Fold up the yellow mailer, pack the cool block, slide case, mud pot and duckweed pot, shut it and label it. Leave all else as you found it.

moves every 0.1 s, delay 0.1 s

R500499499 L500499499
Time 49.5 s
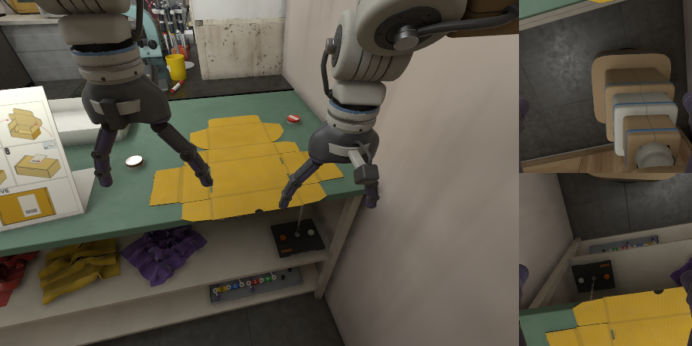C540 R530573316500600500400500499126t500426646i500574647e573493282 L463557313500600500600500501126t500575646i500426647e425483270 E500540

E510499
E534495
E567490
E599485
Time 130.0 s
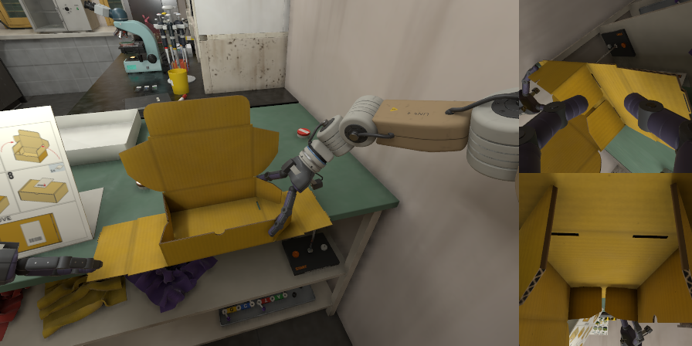C538 R503603348432571482526499403126t500416640i500582641e582534312 L423600305575555537435573523030t500524646i500477647e362545226 E488538

L489507483493475478500
L491512486493476478500
L494519490493476478500
L498525495494476479500
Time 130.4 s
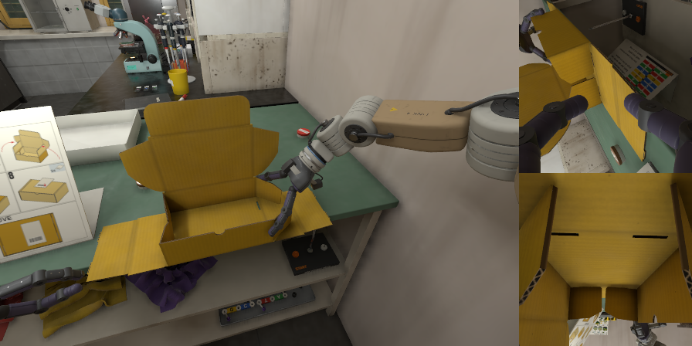C538 R503603349432571482526499403126t500416640i500582641e582535312 L417605299571534562464593490030t500524646i500477647e361549207 E488538

L501523504495480484500
L505516513497487490500e502516517
L508509519499494495500
L508504522
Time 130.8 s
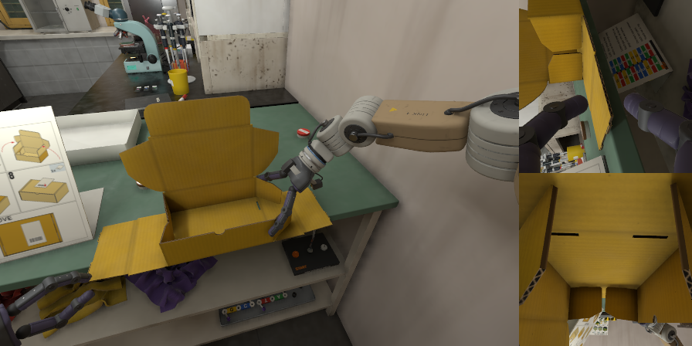C538 R503603349432571482526499403126t500416640i500582641e581535312 L418613305562526574484597480030t500524646i500477647e362555212 E488538

L506501515500499500500
L503498507
hold
hold
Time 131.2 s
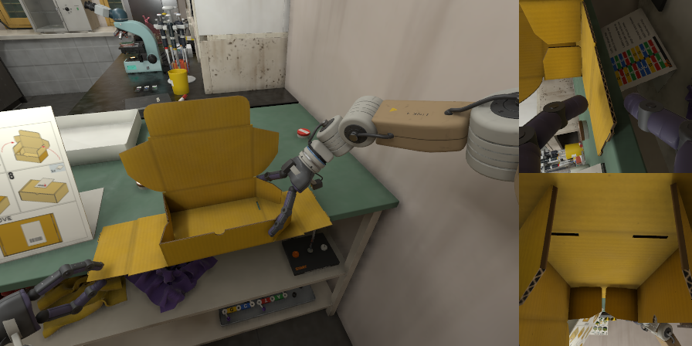C538 R503603349432571482526500403126t500416640i500582641e581535312 L419613309561526575484597479030t500524646i500477647e362557216 E488538

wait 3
L502499499
L503499499
hold
hold
Lt500498500i500503500
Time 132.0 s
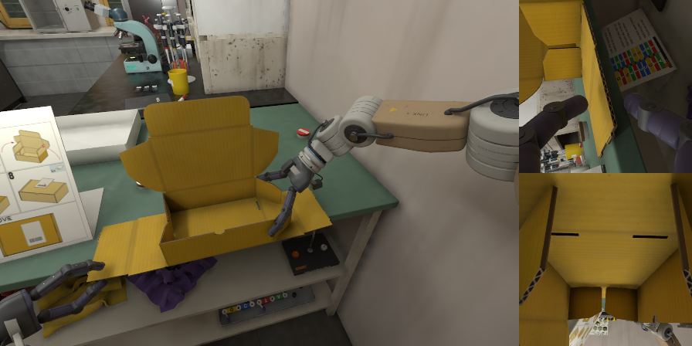C538 R503603349432571482526500403126t500416640i500582641e581535312 L420613309561526575484597479030t500524646i500477647e362557216 E488538

Lt500495500i500505500
Li500505500
Lt500495500i500505500
Lt500495500i500505500
Lt500495500i500505500
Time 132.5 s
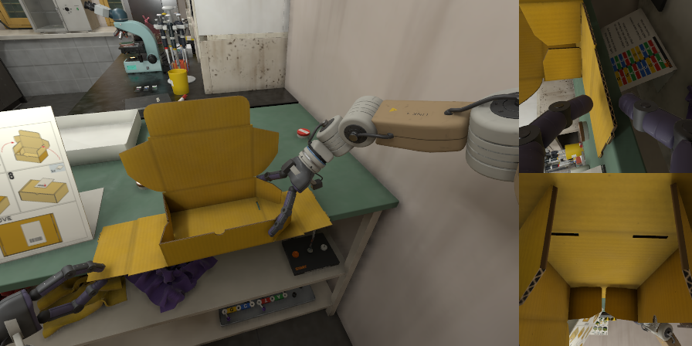C538 R503603349432571482526500403126t500416640i500582641e581535312 L420613309561526575484597479019t500518646i500483647e362557216 E488538

Lt500495500i500506500
Lt500495500i500506500
Lt500495500i500506500
Lt500495500i500506500
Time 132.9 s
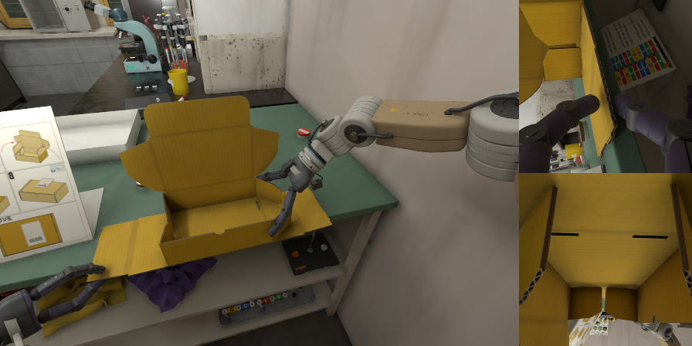C538 R503603349432571482526500403126t500416640i500582641e581535312 L420613309561526575484597479008t500513646i500488647e362557216 E488538

Rt500518507 Lt500495500i500506500
Lt500499500i500502499
Lt500496498i500508496
Lt500492495i500514492
Lt500489494i500516491
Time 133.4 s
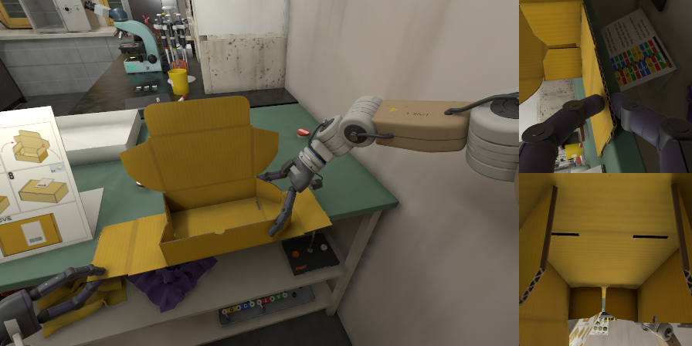C538 R503603349432571482526500403126t500417640i500582641e581535312 L420613309561526575484597479000t500509646i500494646e362557216 E488538

Li500515492
Li500515493
hold
L500498499
L500493499500500505500
L501486500501500511500
L503480500501501516500
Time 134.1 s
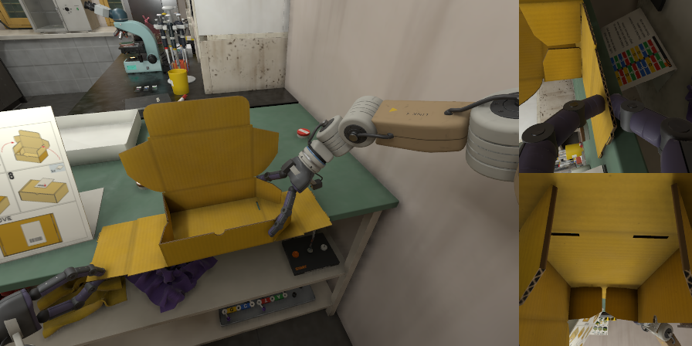C538 R503603348432571482526500403126t500417640i500582641e582535312 L420612309560528575481596480000t500509645i500494646e362556215 E488538

L505476500501501520500
L509473501500503523500
L512471502499504524500
L515470503499504525500
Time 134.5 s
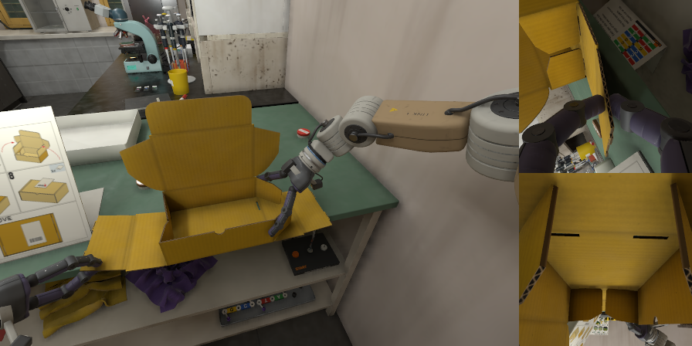C538 R503603349432571482525499403126t500417640i500582641e582535312 L422602310550545574450585482000t500508645i500494646e361548213 E488538

L518470503499503526500
L521471504498503526500e508480552
L524473506498503526500e516470569
L526475507497503525500
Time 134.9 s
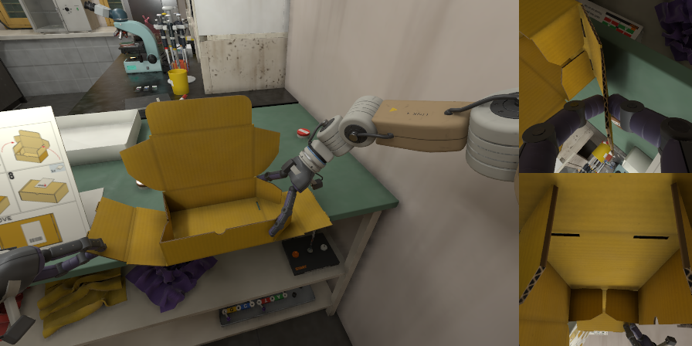C538 R503603349432571481526499403126t500417640i500583640e581535312 L428592311536561571425564484000t500508645i500494646e361543224 E488538

L528477508496503524500
L529480508497504523500e554446567
L531483507498505522500e560443551
L532488507498506521500e564447538
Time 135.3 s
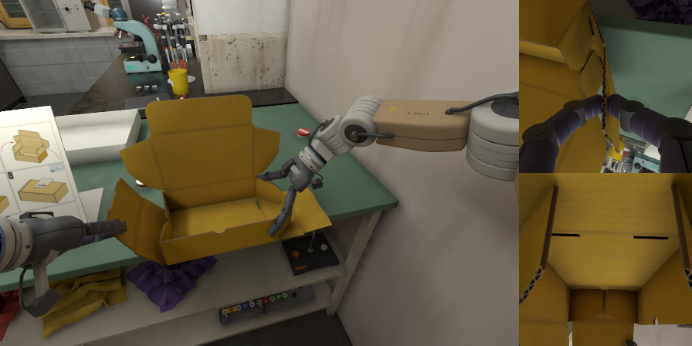C538 R503603348432571482526500403126t500417640i500582640e582534312 L440582314514573567405529488000t500508645i500494646e383517259 E488538

L533491507498508520500e566453526
L529495506499509519500e559463515
L523498504501511519500e551472508
L518500503502513518500e543479503
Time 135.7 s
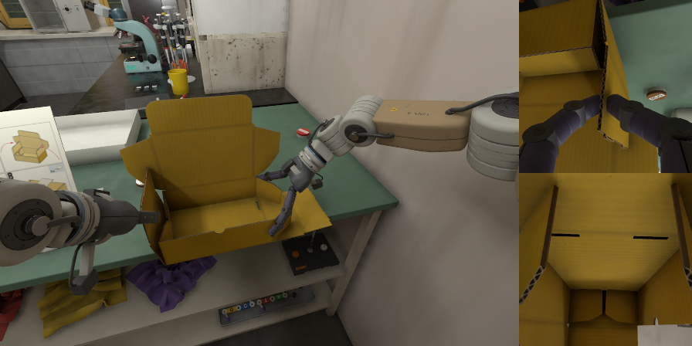C538 R503603348432571482525500403126t500417640i500582640e581534312 L452580318500576565400499501000t500508645i500493646e409500266 E488538

L514501502503514517500e534488503
L512502502503514516500e528497505
L512503502503513515500e529495502
L509502500502509510500t500492497i500517491e523494499
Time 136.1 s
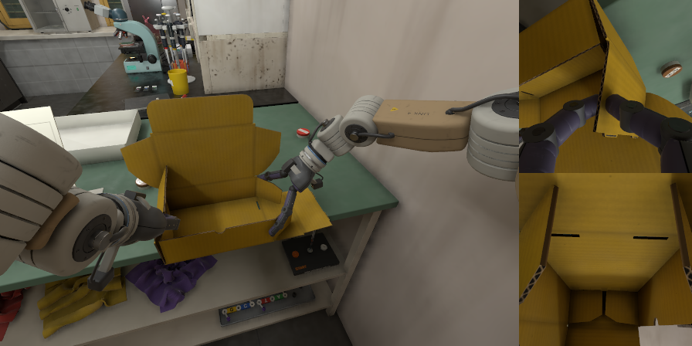C538 R503603349432571482525500403126t500417640i500583640e581534312 L458581319494572569406473520000t500507645i500493647e424495267 E488538

L504500499
Rt500516506i500477508
hold
Lt500492497i500515492
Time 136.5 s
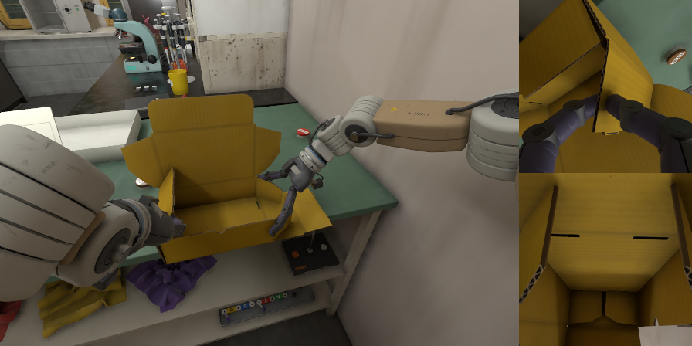C538 R503603349432571482525500403126t500417640i500582640e581535312 L459581320492571570409466524000t500508645i500493647e426494267 E488538

L506502499500508506500t500497499i500507497
L511505498499518514500t500501500i500499500
L512507497499523518500t500503500i500497500
L508507496499522517500t500504500i500496500
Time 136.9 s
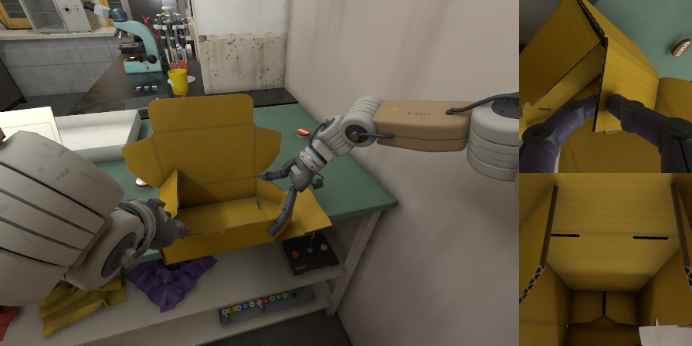C538 R503603349432571482526500403126t500417640i500583640e581535312 L461583320493571570417457536001t500509645i500492647e428495267 E488538

L505507495499521517500t500512500i500486499
L503507495499520517500t500526499i500476499
L500508495498521519500t500535499i500468500e500503502
L497508495497524522500t500537497i500476500e498502501
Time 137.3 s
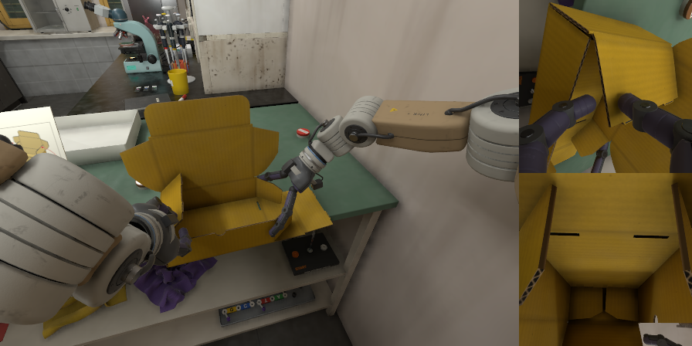C538 R503603349432571482526500403126t500417640i500582640e581535312 L463586319497571571446439558026t500523646i500480647e430497269 E488538

L495506495497525523500t500528496
L492506495497525523500t500517496
L490505495497526524500t500507498
L489504496498526524500t500499501
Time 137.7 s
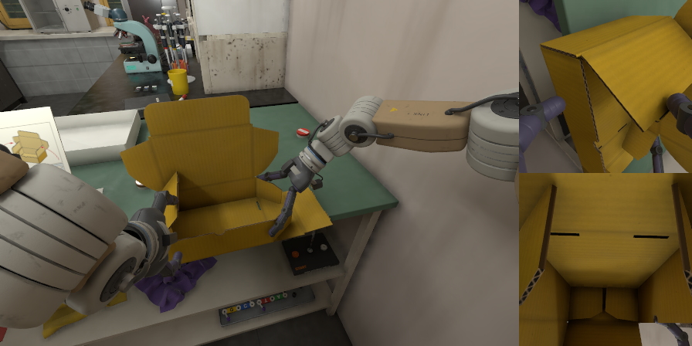C538 R503603348432571482526500403126t500417640i500582640e581535312 L461590317498573568501432573089t500563642i500457647e428497269 E488538

L490504500497526523500t500494503
L492504503496525522500t500490503
L493504506496523520500t500487503e488504501
L494505509496523519500t500486503e490504501
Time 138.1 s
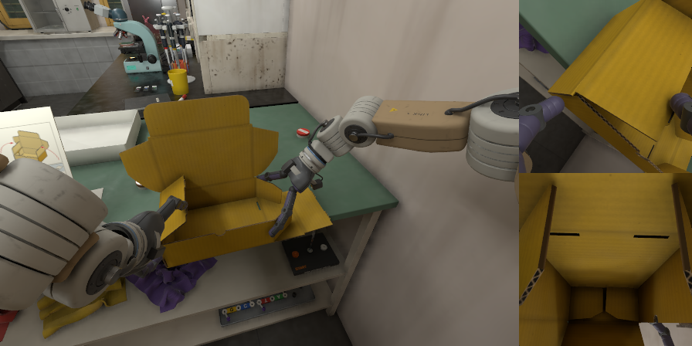C538 R503603348432571481526500403126t500417640i500583640e581535312 L457592317498575566545442568088t500561643i500456647e424498269 E488538

L494507511496523519500t500490502
L494508512496522518500i500507499
L495508512496519517500t500494501i500509499
L496509511496516516500
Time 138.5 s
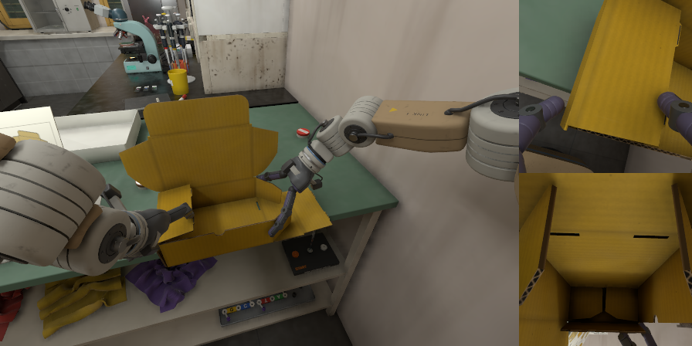C538 R502603348432571482526500403126t500417640i500583640e581535312 L455595322498579562579463549078t500552646i500457647e420500270 E488538

L497506506498510510500t500499500i500495500
Lt500494500
L499500499500500501500t500493500
hold
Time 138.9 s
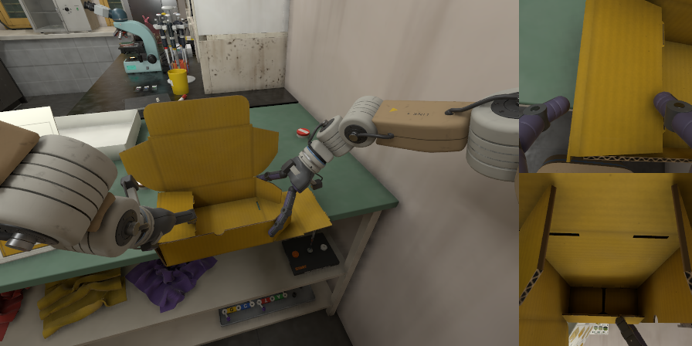C538 R502603348432571482525500403126t500416640i500583640e581535312 L454597325496580560591477536074t500549646i500458646e422501271 E488538

L499499499t500493500
Li500503501
L497502502499503504500t500494500i500505501
L496506505498509508500i500505500
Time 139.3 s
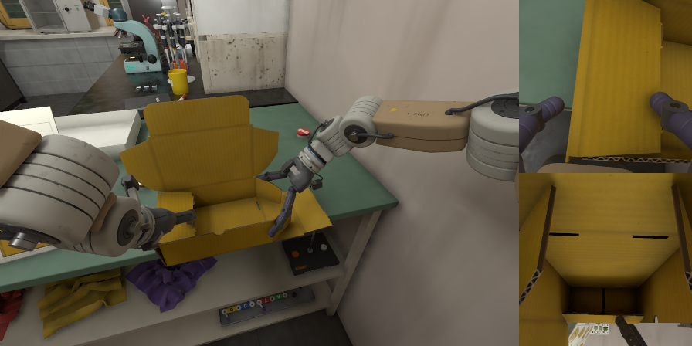C538 R502603348432571482525500403126t500416640i500583640e581535312 L454597325496580559590478536072t500546646i500457646e422501271 E488538

L496508506497511510500t500495500i500505500e497513507
L496507505498509509500t500495500i500505500e497513507
L496506504499508507500t500499500i500505500
L496505503499508507500t500501500i500505500
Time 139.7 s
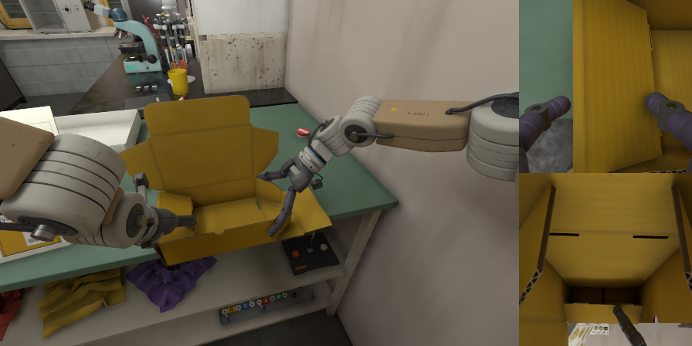C538 R502603348432571482525500403126t500416640i500583640e581534312 L453601328494582557597492522061t500542646i500464647e421505273 E488538

L496504502499505506500t500501500i500505500
L497503500499501503500i500505500
L498502498500499501500i500505500
L498501498500498501500i500505500
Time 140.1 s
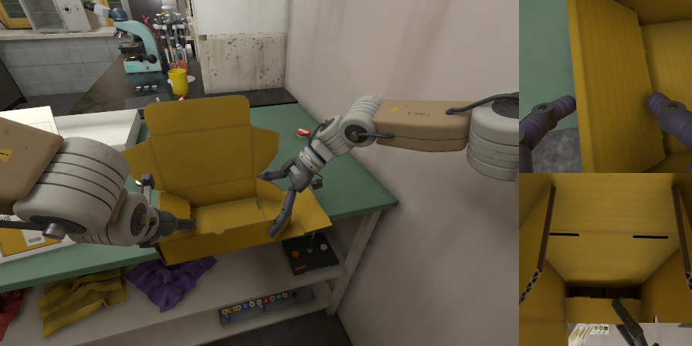C538 R502603348432571482525500403126t500416640i500583640e581535312 L452602329492582556599498516058t500543646i500468647e422506274 E488538

L498501498500498501500i500506500
L498501498500498501500i500506500
L498502498500498501500i500506500
L498501498i500506500
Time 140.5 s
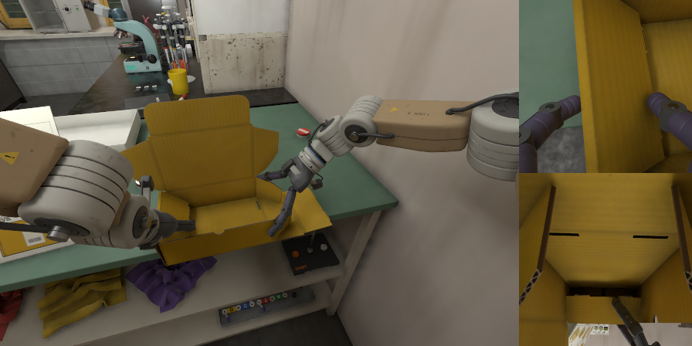C538 R502603348432571482525500403126t500416640i500583640e581534312 L451603329490582556598499519053t500544646i500475647e423506274 E488538

L498501498500499501500i500506500
Li500506500
Li500506500
L500499499i500506500
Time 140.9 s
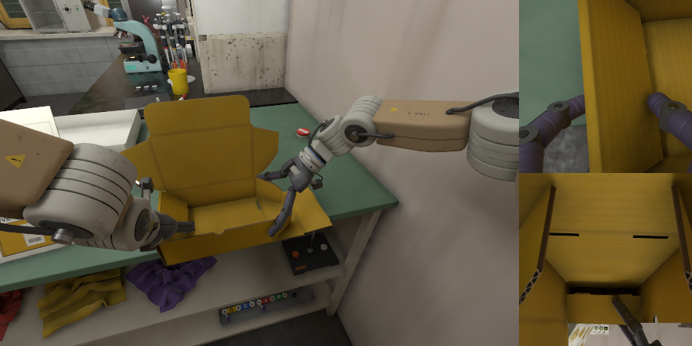C538 R502603348432571482525500403126t500416640i500583640e581534312 L450604328489582556598500520046t500544646i500481647e424506274 E488538

Lt500498500i500503499
Lt500493500i500509496
Lt500490500i500511496
Li500512496
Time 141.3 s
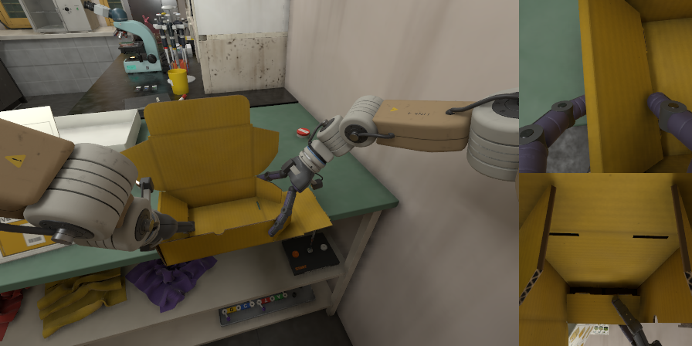C538 R502603348432571482525500403126t500416640i500583640e581534312 L450604328489582556598500520042t500543646i500484647e424506274 E488538

Lt500490499i500513495
Lt500490499i500515495
Lt500490499i500516494
Lt500490498i500518493
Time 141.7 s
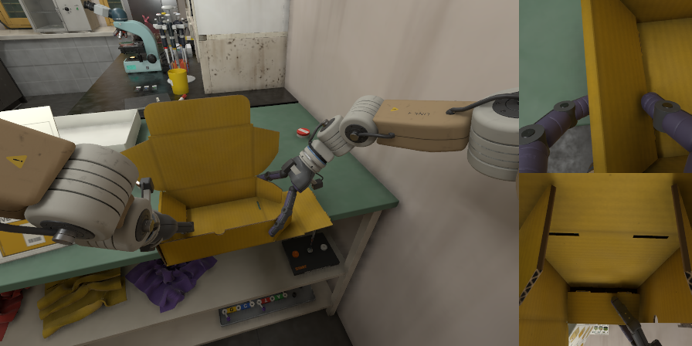C538 R503603348432571482525500403126t500416640i500583640e581534312 L450604328488582556598500520035t500538646i500486646e424506274 E488538

Lt500489498i500519492
Lt500489498i500520492
Lt500490498i500521491
Lt500491498i500521490
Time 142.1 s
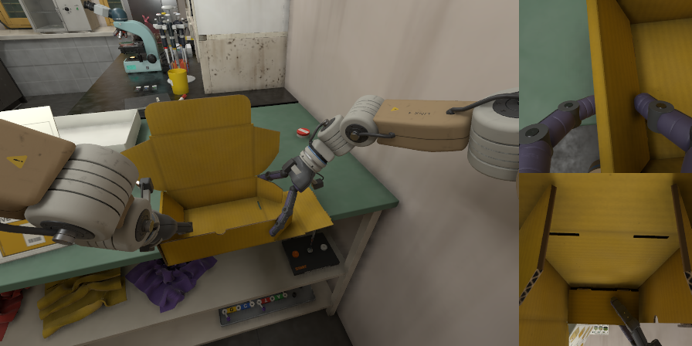C538 R503603348432571482525499403126t500416640i500583640e581534312 L450604328488582556598500520024t500531645i500490645e424506274 E488538

Lt500492498i500521490
Lt500492498i500521489
Lt500492498i500522489
Lt500489497i500525487
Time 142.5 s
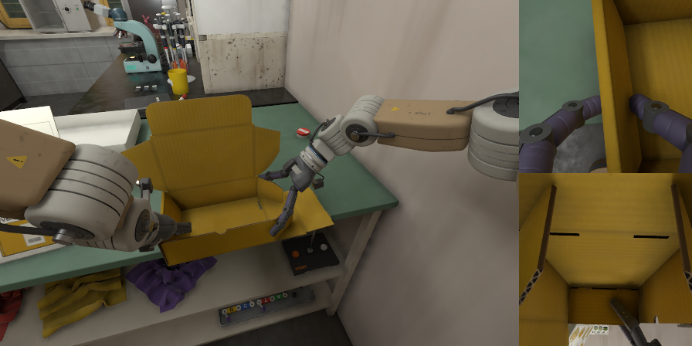C538 R503603349432571482525499403126t500417640i500583640e581534312 L450604328488582556598501520017t500527644i500493645e424506274 E488538

Lt500488497i500527486
Lt500489497i500527485
Li500527484
Lt500493497
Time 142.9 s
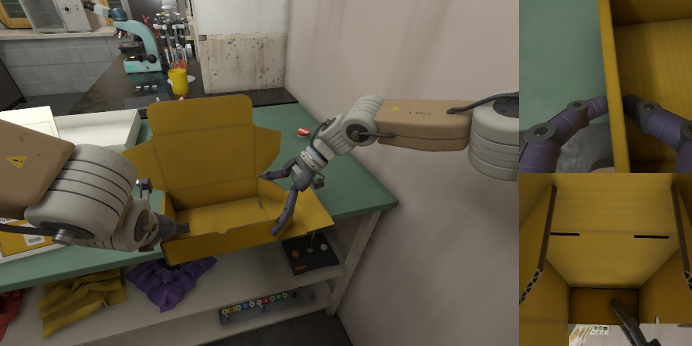C538 R504603349432571482525499403126t500417640i500583640e582534312 L449604328488582556598501521006t500520643i500497644e424506274 E488538

Lt500492497i500527483
Lt500491496i500528482
Lt500490496i500528481
Lt500489496i500529480
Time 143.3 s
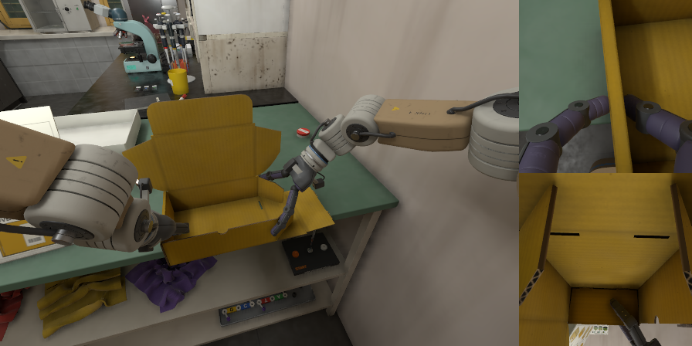C538 R504603349432571481526499403126t500417640i500583640e582534312 L449604328487582556598501521004t500520643i500498644e424506274 E488538

Li500530480
Lt500488495i500531478
Lt500488495
Lt500487494i500532476
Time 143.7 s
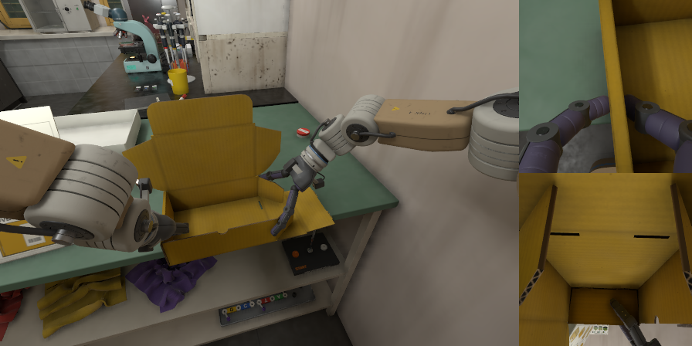C538 R504603349432571481526499403126t500417640i500583640e582534312 L449604328487582556598501521003t500519643i500499644e424506274 E488538

Lt500486494i500533476
Li500533475
hold
hold
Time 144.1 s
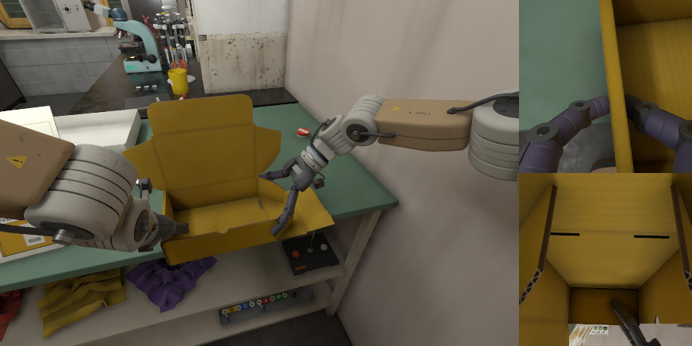C538 R504603349432571481526499403126t500417640i500583640e582534312 L449604328487582556598501521003t500519643i500499644e424506274 E488538

R488498494500501500500 L496498499500502499500t500489495i500528481e487505501
R480498491500503500500 L488498499500503499500t500491497i500525484e473507499
R476499489501504500500t500515507i500475509 L484498499501504498500t500493497i500523486e470508497
R477499490501503500500 L484498499501504498500t500494498i500522487e470509496
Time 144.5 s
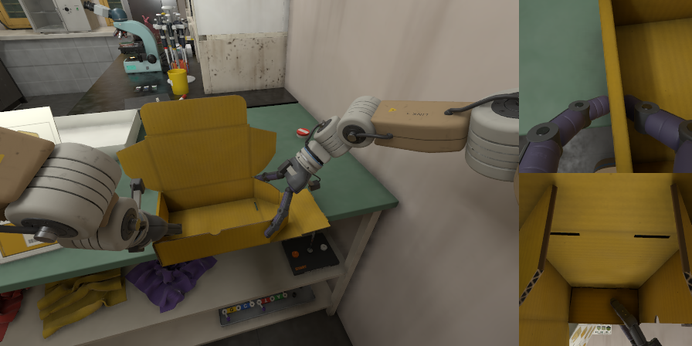C538 R500603347431571483523499403126t500417640i500583640e581535312 L445604328489582556598501518003t500519643i500499644e418508274 E488538

R477498490500503500500 L485497500501504499500t500495498i500522487e470510495
R477499490500504500500 L485498500500504499500t500496498i500521488e473510494
R477499490501504500500 L485498500500504499500
R478499490501503500500 L486497499501504499500i500520488e476507491
